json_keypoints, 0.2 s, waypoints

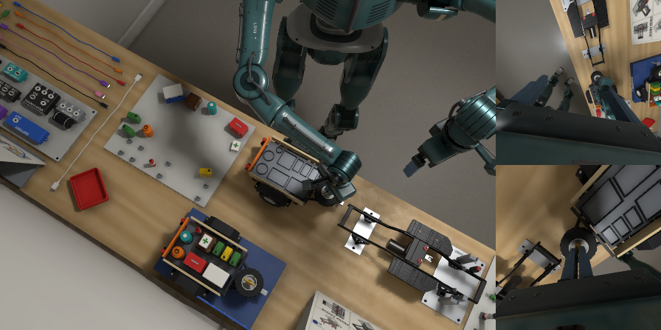R 520 21 959, 0 0 -100, -80 -60 0, 5. L 516 187 1269, 0 0 -100, 57 -82 0, 110. Base. Camera 880 -163 2172, -32 -4 -95, -13 99 0
{"right": {"points": [520.1, 20.7, 1078.5, 530.4, 28.0, 958.6, 510.6, 13.3, 958.5]}, "left": {"points": [515.6, 186.4, 1388.8, 552.9, 133.2, 1268.8, 479.4, 240.4, 1268.9]}, "base": [0.0, 0.0, 0.000]}

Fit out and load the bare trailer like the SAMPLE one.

{"right": {"points": [519.5, 21.3, 1078.9, 528.2, 51.3, 959.0, 511.6, -8.1, 958.8]}, "left": {"points": [515.0, 185.7, 1388.5, 552.3, 132.6, 1268.5, 478.7, 239.8, 1268.6]}, "base": [0.2, -1.0, 0.001]}
